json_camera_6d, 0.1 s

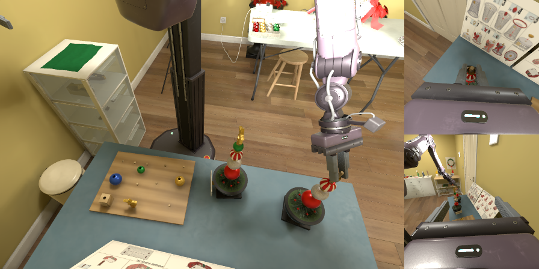R -532 -249 472, 86 44 -26, -50 60 -62, 110. L 357 106 518, 20 96 20, -95 24 -20, 20. Base. Camera 765, 1 -63 -78
{"right": {"position": [-0.532, -0.249, 0.472], "rotation": [0.117, -0.662, -0.740, -0.499, 0.605, -0.621], "gripper": 0.110}, "left": {"position": [0.357, 0.106, 0.518], "rotation": [0.242, 0.145, -0.960, -0.949, 0.239, -0.203], "gripper": 0.020}, "base": [0.000, 0.000, 0.000]}

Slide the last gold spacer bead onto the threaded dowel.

{"right": {"position": [-0.532, -0.249, 0.472], "rotation": [0.116, -0.663, -0.739, -0.499, 0.604, -0.621], "gripper": 0.110}, "left": {"position": [0.357, 0.115, 0.531], "rotation": [0.242, 0.144, -0.959, -0.949, 0.240, -0.203], "gripper": 0.018}, "base": [0.000, 0.000, 0.000]}
